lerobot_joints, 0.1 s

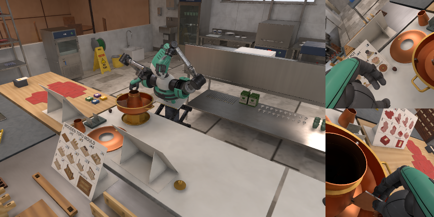R joints 157 29 -102 120 105 -110 127, 412 -95 208, 2 -7 -100, 66 -75 7, 0, tips 14 41 124, 24 53 125, 5 54 125, -10 43 56, -22 42 51. L joints 151 48 -67 88 100 -115 38, 425 213 444, 0 -1 -100, -99 16 0, 24, tips 15 -27 125, 24 -66 125, 6 -66 125, -10 -40 66, -22 -39 60. Torso joints 131. Base. Camera 1607 1141 981, -69 -54 -48, -61 79 0
{"right_j1.pos": 157.4, "right_j2.pos": 28.7, "right_j3.pos": -102.2, "right_j4.pos": 119.5, "right_j5.pos": 105.1, "right_j6.pos": -110.0, "right_j7.pos": 127.1, "right_grip.pos": 0, "right_thumb_x.pos": 14.5, "right_thumb_y.pos": 41.4, "right_thumb_z.pos": 124.0, "right_index_x.pos": 23.8, "right_index_y.pos": 52.9, "right_index_z.pos": 125.2, "right_middle_x.pos": 5.4, "right_middle_y.pos": 54.1, "right_middle_z.pos": 124.7, "right_ring_x.pos": -10.0, "right_ring_y.pos": 43.0, "right_ring_z.pos": 55.6, "right_little_x.pos": -22.0, "right_little_y.pos": 41.9, "right_little_z.pos": 50.5, "left_j1.pos": 150.9, "left_j2.pos": 47.7, "left_j3.pos": -67.0, "left_j4.pos": 88.3, "left_j5.pos": 99.7, "left_j6.pos": -114.7, "left_j7.pos": 37.9, "left_grip.pos": 25, "left_thumb_x.pos": 14.9, "left_thumb_y.pos": -27.1, "left_thumb_z.pos": 124.8, "left_index_x.pos": 23.8, "left_index_y.pos": -66.3, "left_index_z.pos": 124.9, "left_middle_x.pos": 6.1, "left_middle_y.pos": -66.3, "left_middle_z.pos": 124.9, "left_ring_x.pos": -9.9, "left_ring_y.pos": -40.2, "left_ring_z.pos": 66.0, "left_little_x.pos": -21.6, "left_little_y.pos": -38.7, "left_little_z.pos": 59.9, "t1.pos": 130.8, "forward.pos": 0.0, "left.pos": 0.0, "turn_left.pos": 0.0}

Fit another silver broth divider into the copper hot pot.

{"right_j1.pos": 155.7, "right_j2.pos": 28.6, "right_j3.pos": -103.3, "right_j4.pos": 121.8, "right_j5.pos": 103.7, "right_j6.pos": -108.5, "right_j7.pos": 129.6, "right_grip.pos": 0, "right_thumb_x.pos": 17.3, "right_thumb_y.pos": 60.2, "right_thumb_z.pos": 116.1, "right_index_x.pos": 21.0, "right_index_y.pos": 41.7, "right_index_z.pos": 120.4, "right_middle_x.pos": 5.2, "right_middle_y.pos": 45.3, "right_middle_z.pos": 120.2, "right_ring_x.pos": -10.1, "right_ring_y.pos": 43.3, "right_ring_z.pos": 55.5, "right_little_x.pos": -21.2, "right_little_y.pos": 41.1, "right_little_z.pos": 50.9, "left_j1.pos": 150.9, "left_j2.pos": 47.7, "left_j3.pos": -67.0, "left_j4.pos": 88.4, "left_j5.pos": 99.7, "left_j6.pos": -114.8, "left_j7.pos": 37.9, "left_grip.pos": 25, "left_thumb_x.pos": 14.8, "left_thumb_y.pos": -27.2, "left_thumb_z.pos": 124.8, "left_index_x.pos": 24.2, "left_index_y.pos": -66.6, "left_index_z.pos": 124.8, "left_middle_x.pos": 6.2, "left_middle_y.pos": -66.3, "left_middle_z.pos": 124.8, "left_ring_x.pos": -9.9, "left_ring_y.pos": -40.1, "left_ring_z.pos": 65.7, "left_little_x.pos": -21.4, "left_little_y.pos": -38.6, "left_little_z.pos": 60.0, "t1.pos": 130.8, "forward.pos": 0.0, "left.pos": -0.1, "turn_left.pos": 0.0}
